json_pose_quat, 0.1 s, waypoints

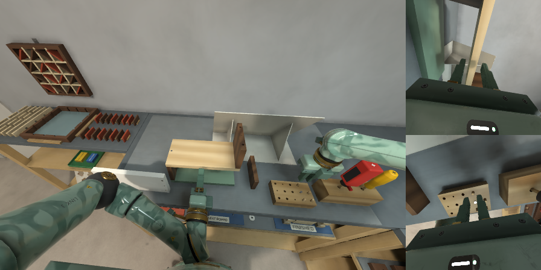R 434 -366 104, 0 0 -100, -1 -100 0, 17. L 394 34 143, 100 0 1, -1 -2 100, 36. Base. Head 5 46. Camera 130 6 625, 70 6 -72, 8 -100 0
{"right": {"position": [0.434, -0.366, 0.104], "rotation": [0.002, -1.000, 0.006, -0.001], "gripper": 0.017}, "left": {"position": [0.394, 0.034, 0.143], "rotation": [0.498, 0.505, 0.492, 0.506], "gripper": 0.036}, "base": [0.000, 0.000, 0.000], "head": [0.081, 0.798]}

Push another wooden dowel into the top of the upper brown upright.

{"right": {"position": [0.434, -0.365, 0.090], "rotation": [0.004, -1.000, 0.011, -0.002]}, "left": {"position": [0.394, 0.034, 0.142], "rotation": [0.499, 0.502, 0.491, 0.507]}, "head": [0.074, 0.798]}
